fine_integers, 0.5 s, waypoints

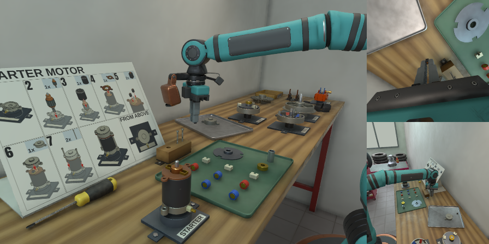R 657 4 91, 0 0 -100, -73 69 -1, 6. Camera 387 825 339, 34 -90 -29, -93 -36 3
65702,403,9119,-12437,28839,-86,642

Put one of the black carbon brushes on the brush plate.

60140,20566,12366,-4349,31072,-12,492
